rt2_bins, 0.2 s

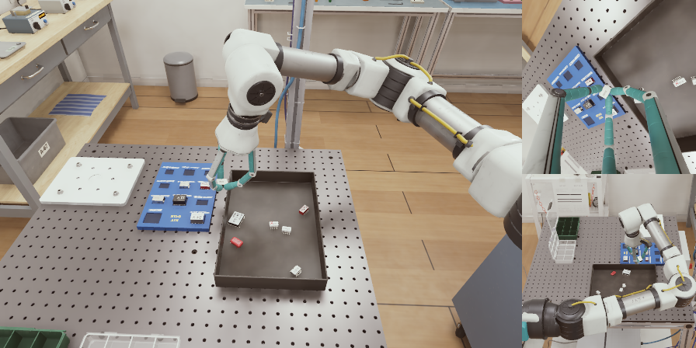R 558 -435 966, 26 -14 -96, -36 90 -23, 13, tips 0 -21 200, 7 5 199, -8 4 200. Base. Camera 452 94 1482, 3 -74 -67, -100 -4 1

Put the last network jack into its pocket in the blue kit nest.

0 148 135 123 142 162 92 255 128 128 128 128 128 128 128 128 128 128 128 128
